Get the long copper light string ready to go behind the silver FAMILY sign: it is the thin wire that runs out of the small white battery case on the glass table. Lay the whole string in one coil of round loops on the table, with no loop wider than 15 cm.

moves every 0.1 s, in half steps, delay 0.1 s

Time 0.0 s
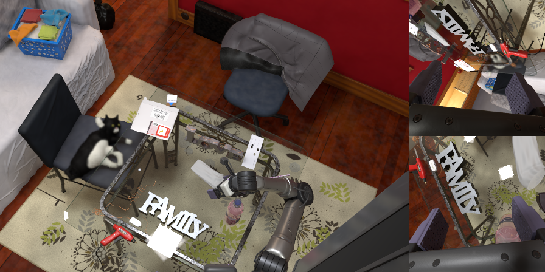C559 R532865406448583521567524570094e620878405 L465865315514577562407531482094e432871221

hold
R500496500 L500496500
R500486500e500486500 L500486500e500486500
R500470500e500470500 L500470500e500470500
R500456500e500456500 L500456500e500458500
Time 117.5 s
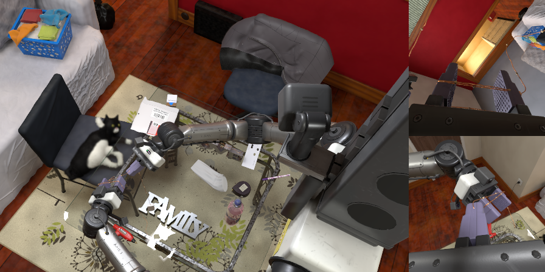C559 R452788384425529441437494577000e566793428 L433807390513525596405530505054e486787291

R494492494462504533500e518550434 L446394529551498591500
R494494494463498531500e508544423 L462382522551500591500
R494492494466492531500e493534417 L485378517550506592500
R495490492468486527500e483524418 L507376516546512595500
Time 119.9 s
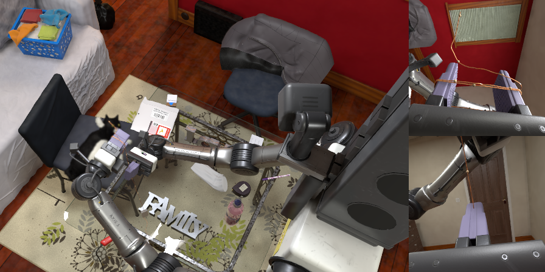C559 R452784381458457420411500546000e551795404 L452750397546499589522403487054e484781303

hold
hold
hold
hold
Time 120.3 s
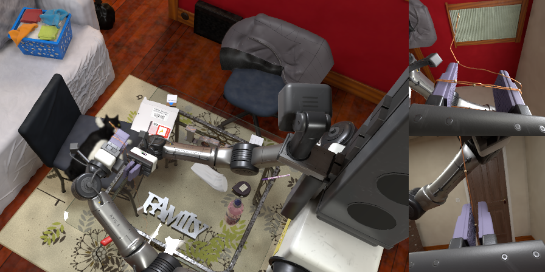C559 R452784381458457420411500546018e551795404 L452750397546499589522403487054e484781303

hold
hold
hold
hold
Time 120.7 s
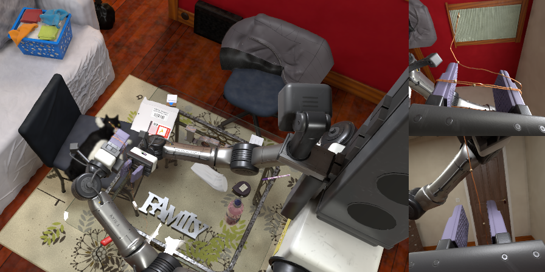C559 R452784381458457420411500546030e551795404 L452750397546499589522403487054e484781303

R499500497 L503498499497500494500
R498500496502500501500 L504498498491500483500
R498500496 L504500498483502467500
L501500498474502450500
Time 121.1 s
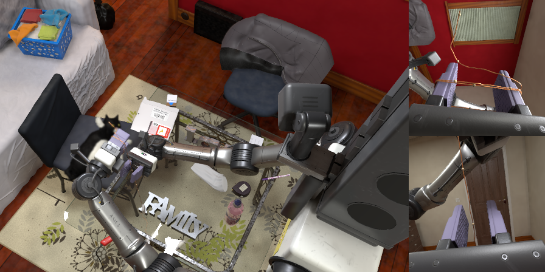C559 R451784380458458419411499546030e551794403 L452749397546499589514401491054e484781302

R500502500 L495500501463502429500
R500504500 L487500506454502413500
R500506500 L483500509449502405500
R500508500 L483498509447502401500e488484505
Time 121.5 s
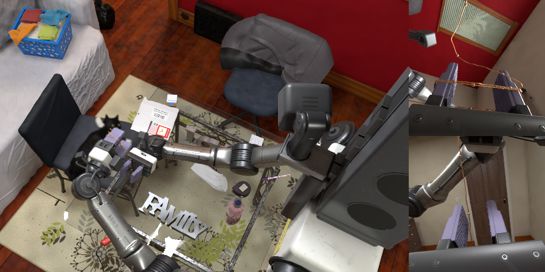C559 R451784380459458419411499546030e550794403 L451750398547498588461410519054e482778301

R500510500 L487500506447502401500e492488502
R500510500 L494498506448502402500
R500510500 L497500501447500404500
R500510500 L500502500447502401500
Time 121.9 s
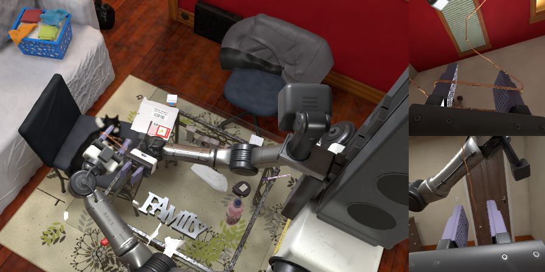C559 R451786380458458419411499546030e550794403 L448749399547498588416469544054e480776301

R500508500 L500500500448502402500
R500506500 L500498500448502402500
R500502500 L504498498447502404500
L509500493447502401500
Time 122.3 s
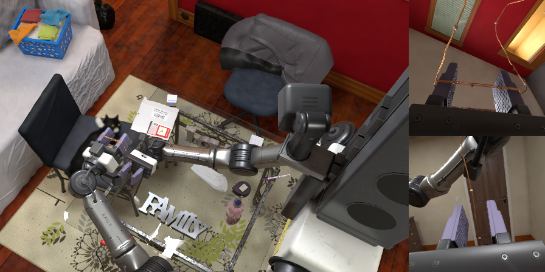C559 R451788380458458419411499546030e550794403 L449749399546498589422547542054e477774298

R500498500 L514500492448502402500
L518500490447502401500e495502474
R500498500 L514500492448502402500
L508502495448502402500
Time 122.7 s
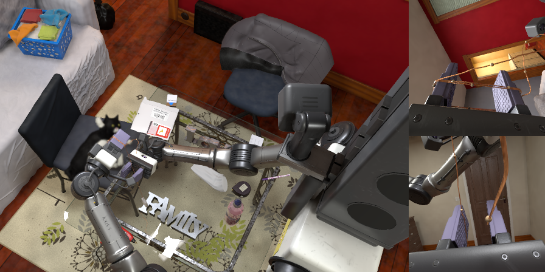C559 R451788380459458419411499546030e550794403 L452749397546498589477596514054e476774292

L496500502448504402500
R500498500 L486500508447504401500
L482498510447502401500
R500498500 L484500507447502404500
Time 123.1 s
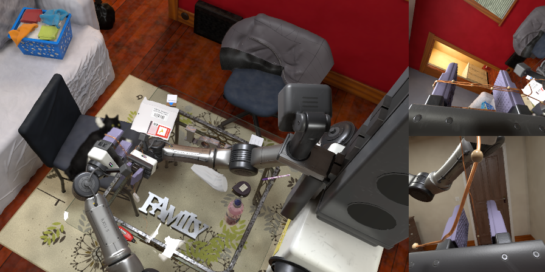C559 R451787380459458419411499546030e550794403 L450749398547498588546586478054e473769291

L491500504447502404500
R500498500 L495500501447502401500
L497500501448502402500
L500500500448502402500
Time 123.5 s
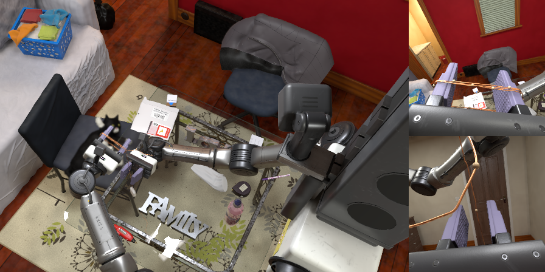C559 R451787380459458419411499546030e550794403 L449749399546498589587523455054e469763289

R500498500 L500500500447502404500
L501500498447502401500
L505500496448502402500e489480487
L510500494449504405500
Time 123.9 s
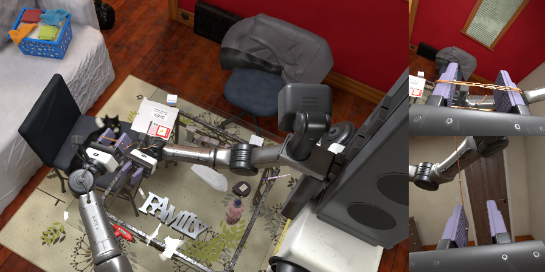C559 R451787380458458419411499546030e550794403 L449749399546498589574446461054e467758286

R500498500 L515500495455502418500
L513500494465502433500
L511500493476502454500e490474482
R500500500500500500470 L505500496484502472500e489468487
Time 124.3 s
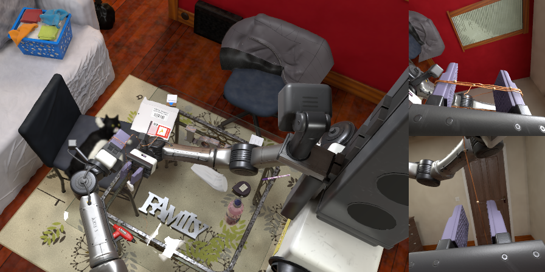C559 R451786380459458419411499546030e550794403 L451750397546498589530407482054e465754282

L501498498492500486500
hold
hold
hold
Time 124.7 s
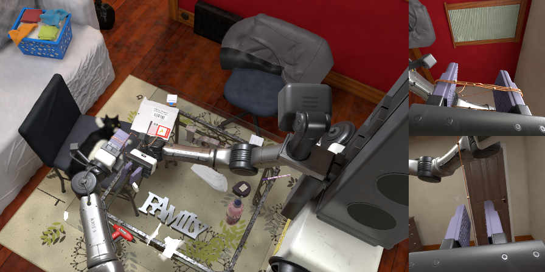C559 R451786380459458419411499546015e550794403 L452749397546498589521403486054e464751281

hold
hold
hold
hold
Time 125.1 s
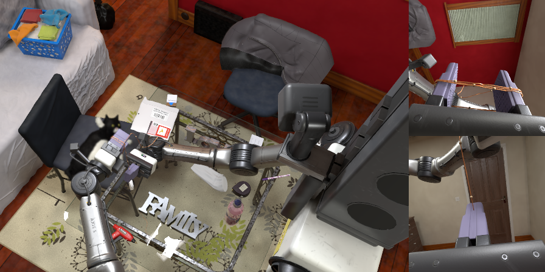C559 R451786380459458419411499546000e550794403 L452749397546498589522403486054e464751281

hold
hold
hold
hold
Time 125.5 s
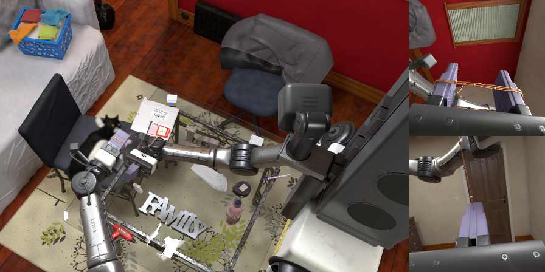C559 R451786380459458419411499546000e550794403 L452749397546498589522403486054e464751281

hold
hold
hold
hold
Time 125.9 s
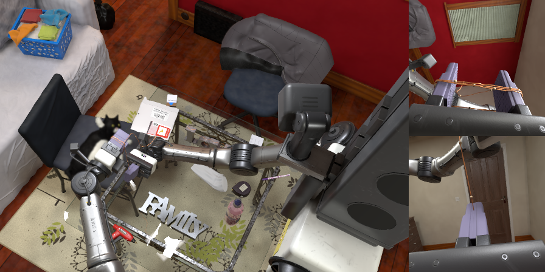C559 R451786380459458419411499546000e550794403 L452749397546498589522403486054e464751281

hold
hold
hold
hold
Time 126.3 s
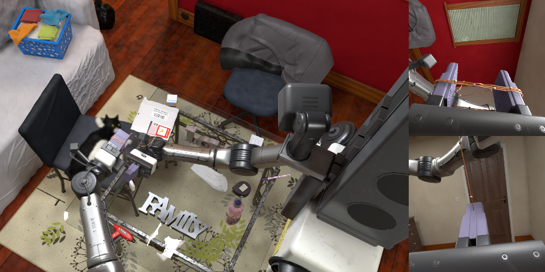C559 R451786380459458419411499546000e550794403 L452749397546498589522403486054e464751281

hold
hold
hold
hold
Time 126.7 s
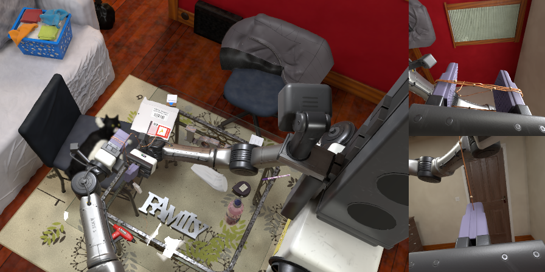C559 R451786380459458419411499546000e550794403 L452749397546498589522403486054e464751281

hold
hold
hold
hold
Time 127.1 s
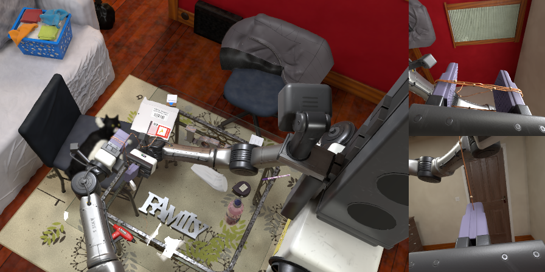C559 R451786380459458419411499546000e550794403 L452749397546498589522403486054e464751281

hold
hold
hold
hold
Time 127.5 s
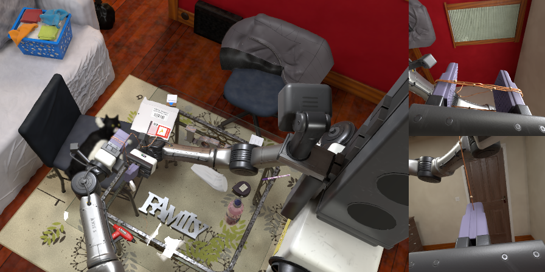C559 R451786380459458419411499546000e550794403 L452749397546498589522403486054e464751281

hold
hold
hold
hold
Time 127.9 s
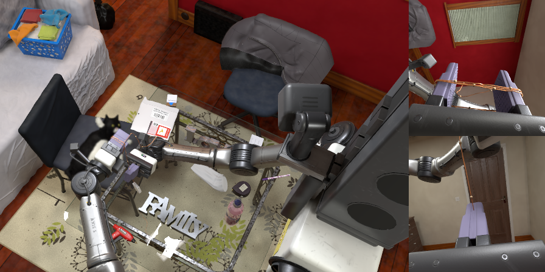C559 R451786380459458419411499546000e550794403 L452749397546498589522403486054e464751281

hold
hold
hold
hold
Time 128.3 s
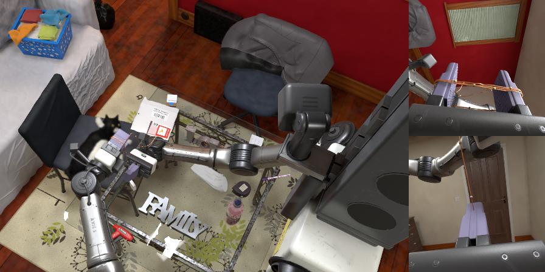C559 R451786380459458419411499546000e550794403 L452749397546498589522403486054e464751281

hold
hold
hold
hold
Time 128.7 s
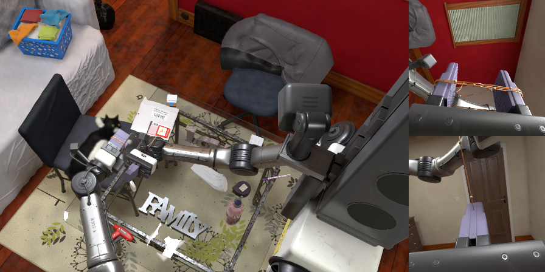C559 R451786380459458419411499546000e550794403 L452749397546498589522403486054e464751281

hold
hold
hold
hold
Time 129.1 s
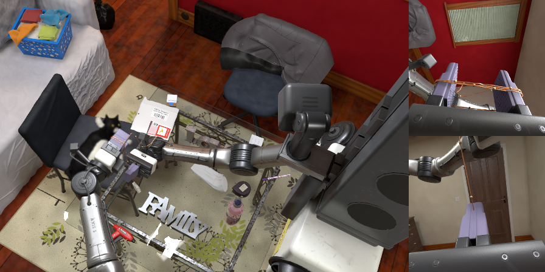C559 R451786380459458419411499546000e550794403 L452749397546498589522403486054e464751281

hold
hold
hold
hold
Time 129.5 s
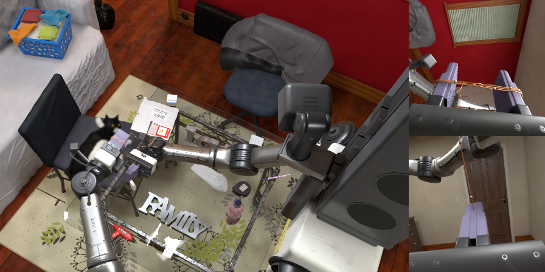C559 R451786380459458419411499546000e550794403 L452749397546498589522403486054e464751281

hold
hold
hold
hold
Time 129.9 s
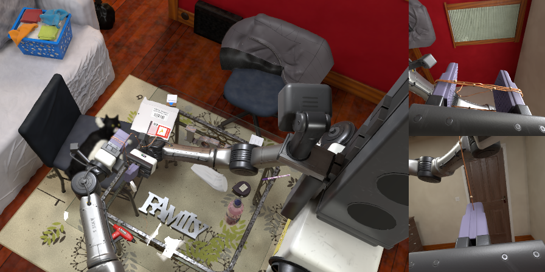C559 R451786380459458419411499546000e550794403 L452749397546498589522403486054e464751281

hold
hold
hold
hold
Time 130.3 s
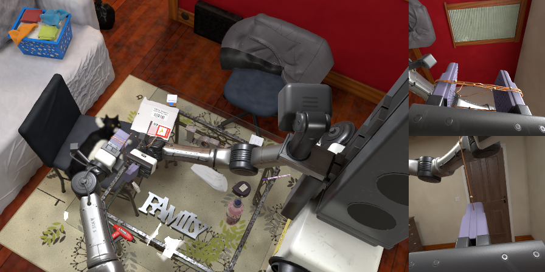C559 R451786380459458419411499546000e550794403 L452749397546498589522403486054e464751281

hold
hold
hold
hold
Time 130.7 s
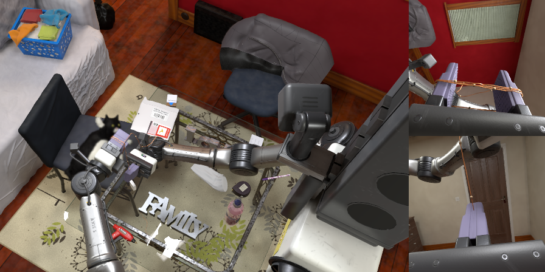C559 R451786380459458419411499546000e550794403 L452749397546498589522403486054e464751281

B500494500
B501481500
B501465500
B500452500
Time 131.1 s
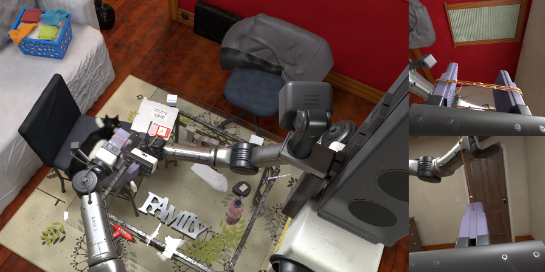C559 R453786384459457420411499546000e553794409 L454749401546498589522403486054e467751288

B499446500
B500448500
B501456501
B500470501
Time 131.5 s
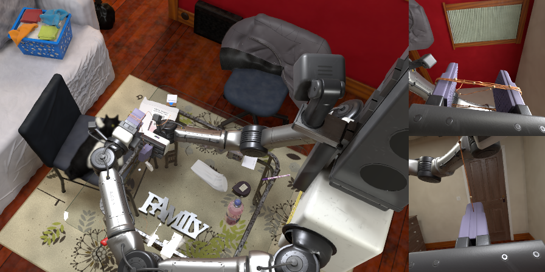C559 R463787404458458419411499546000e563794428 L464749421546498589522403486054e477751307

hold
hold
hold
hold
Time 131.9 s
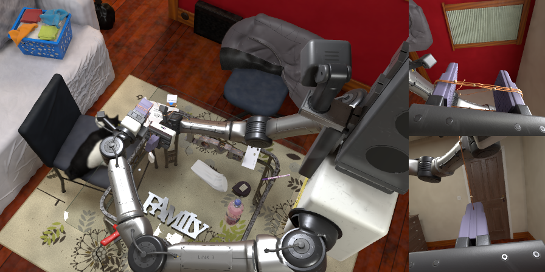C559 R465786408459458419411499546000e564794431 L466749425546498589522403486054e478751309

hold
hold
hold
hold
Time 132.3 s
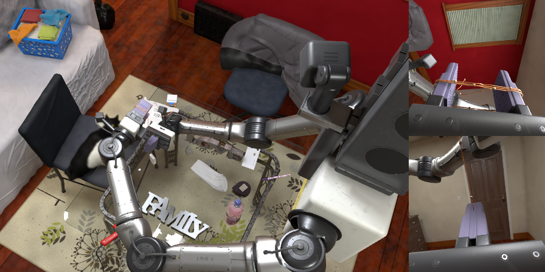C559 R465786408459458419411499546000e564794431 L466749425546498589522403486054e478751309

hold
hold
hold
R500500500500496500500 L508498495505500508500e499496490
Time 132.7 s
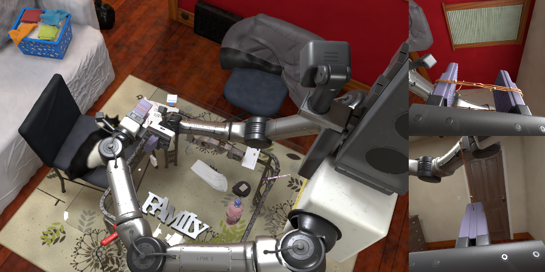C559 R466786408459458419411499546000e564794431 L466749425546498589522403486054e478751309

R502500501500492500500 L520498486510500518500e497492477
R503500499503484502500 L536496470521500531500e502512462
R504500498508478502500 L552498454535502544500e513540447
R504502498513470501500 L568512428556510559500
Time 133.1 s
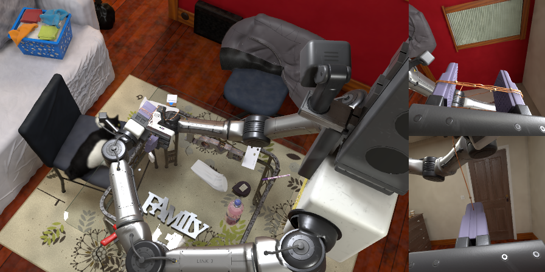C559 R466787408466459416408498538000e560790433 L472749421547496588537410476054e479754302

R504504500520466498500 L576526406572518568500
R505506503528466496500 L575554396577526573500
R507508504532470493500 L565574401575530577500
R506508506537476492500 L556596421567528584500
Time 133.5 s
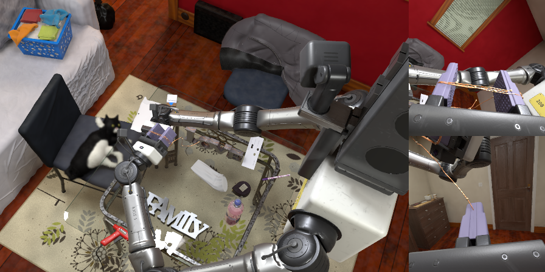C559 R467788408486474405401496516000e550777436 L487756402564483575565460435054e489772291

R503510506541482489500 L544610445559522588500
R503510506542488488500 L533622468551514591500
R503508506545494487500 L518628485548506591500
R502510508547500488500 L500628500547502593500
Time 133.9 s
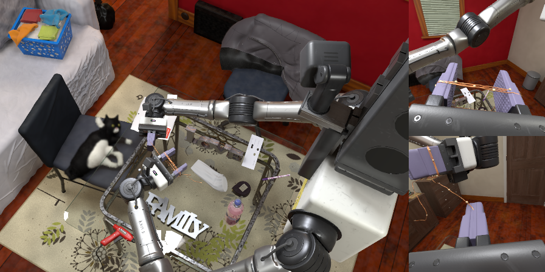C559 R468789409497503400400501503000e549772442 L496780392579502561558531425054e494779289

R501508510549506487500 L480624514547500593500
R501506510551516488500 L460614525549500594500
R501504510550524490500 L445606530548500591500
R501504510545536494500 L428590539548500591500
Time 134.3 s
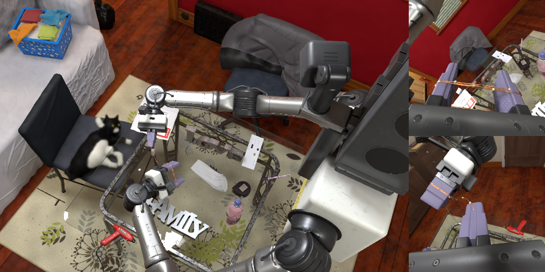C559 R468791411491539408401507512000e555773452 L490805395567530567518582446054e498785293

R498502508539546497500 L414574547547500593500
R499504506527556505500e559528542 L404552553549498594500
R499500502512558514500 L398532556550498592500
R497498498496556523500 L393508555548498591500
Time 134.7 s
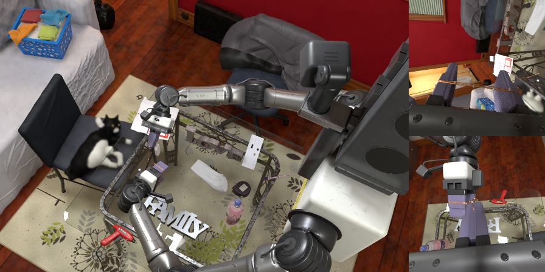C559 R468792412462559429412500547000e566778461 L472819404542542581458588477054e500788303

R495496497483552529500 L391484559547498593500
R493496496471542534500 L394458554549498594500
R494494494463530536500 L401440551550498592500
R492494493460520537500 L413418546550498592500
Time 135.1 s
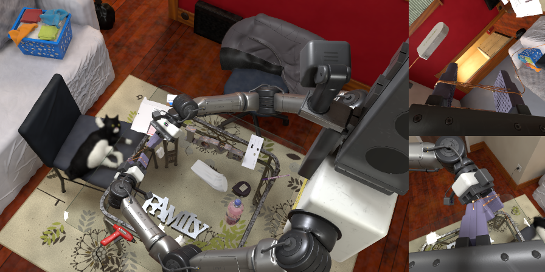C559 R467791412429538440433493574000e578790458 L450815415517531594411545501054e500787318

R491492492461512535500 L426400540550498592500
R492494493462504533500 L442384528550498592500
R494492494463498531500 L460374521550500592500
R495492492467492529500 L485370517550506592500
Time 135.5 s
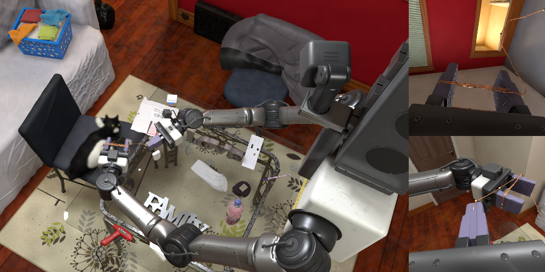C559 R465789410420503439439500580000e583800446 L436794422505503600402479506054e499782329

R497490494468488527500 L511368516546514595500
R497488494470480527500 L540372519539522600500e489466538
R500490493473474526500 L568382519531528602500e490470529
R501492494480468523500 L593398515521528605500e493488508
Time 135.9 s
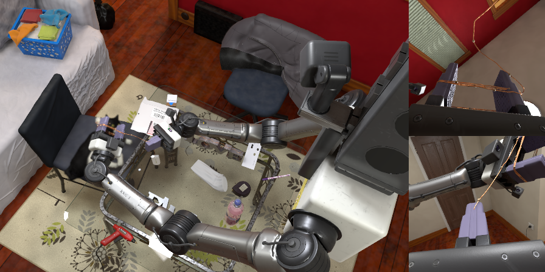C559 R465788409430473434430505571000e577803431 L440767426524482595440420500054e496775336

R501494494484466519500 L604416505517522605500
R502494497492468514500 L596444494516514591500
R502496497497472510500 L580466487517508570500
R503500499500480504500 L554484483513504545500
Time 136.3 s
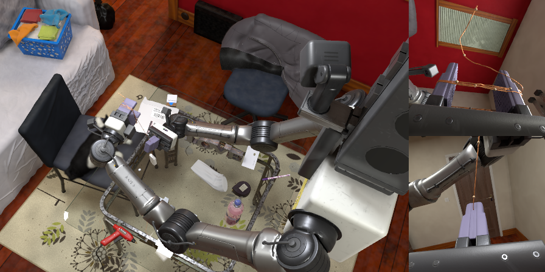C559 R465786408451459423415502553000e567796431 L460751427545496589505400493054e497778332

R501500498501488503500 L533492487510502527500
L516498493
R500500500500498500500 L505500499502500504500
hold
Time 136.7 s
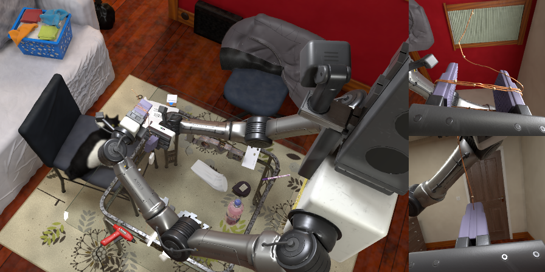C559 R465786408458458420412500547000e565794432 L466750425546499589522403487054e498781329

hold
hold
hold
hold
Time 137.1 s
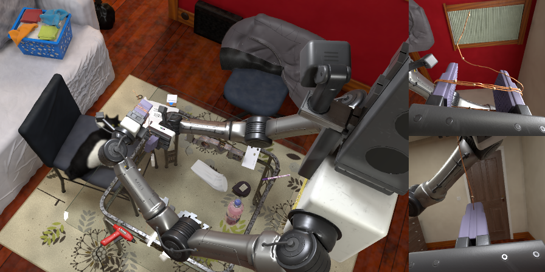C559 R466786408458458420411500546000e565794432 L466750425546498589523404487054e498781329

R499500497
hold
hold
hold
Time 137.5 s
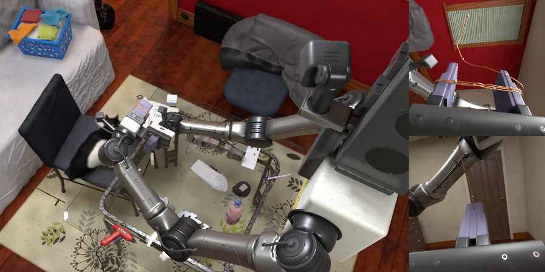C559 R465786407458458420411500546000e565794432 L466750425546498589523404487054e498781329

hold
hold
hold
hold
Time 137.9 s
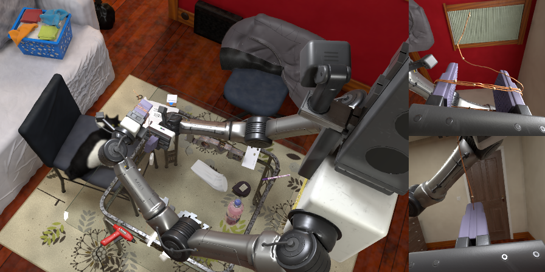C559 R465786407458458420411500546000e565794432 L466750425546498589523404487054e498781329

hold
hold
R500500500500500500540
hold
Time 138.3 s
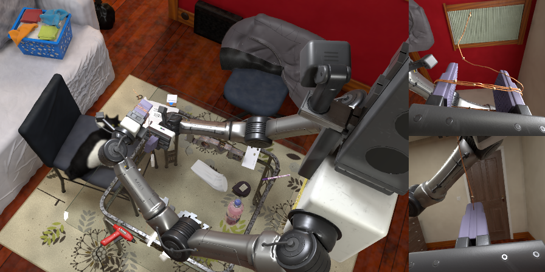C559 R465786407458458420411500546000e565794432 L466750425546498589523404487054e498781329

hold
hold
hold
hold
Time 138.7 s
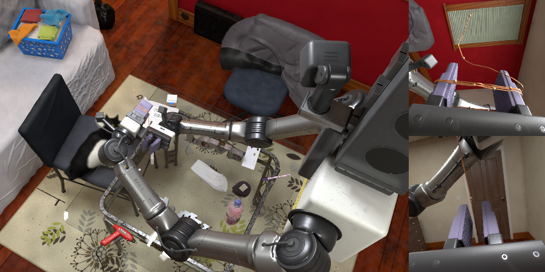C559 R465786407458458420411500546027e565794432 L466750425546498589523404487054e498781329

hold
hold
hold
hold
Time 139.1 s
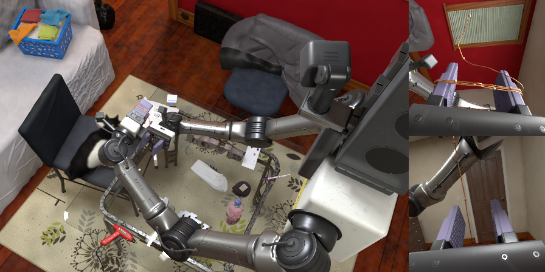C559 R465786407458458420411500546040e565794432 L466750425546498589523404487054e498781329

R501500503 L500500500499500497500
R503502506 L501498498494500490500
R508502514 L501498498489502480500
R514506524 L501500498483502467500
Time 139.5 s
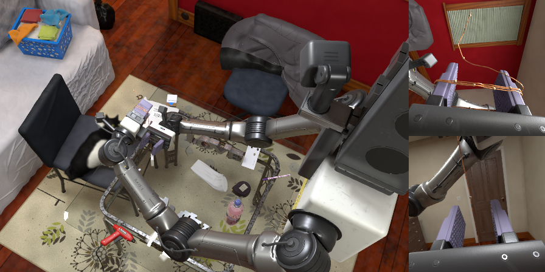C559 R466787408458458420411500546040e565794432 L466749425546498589518402489054e498781329

R518508536 L500500500474500450500
R524508546501502498500 L496500502463500432500
R526504550504502498540 L490500506457502419500
R529500550507504492540 L484500507455502415500
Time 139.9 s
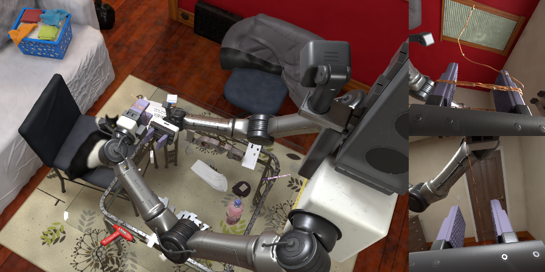C559 R470788416457459420412501547040e570796437 L466750425546498589477403510054e496779328

R526492546509508489540 L483498509455502415500
R525488540511512486540 L487500506453502414500e491486504
R522480538514512485540 L492500505454502413500
R521478536515512483500 L496500502454500413500
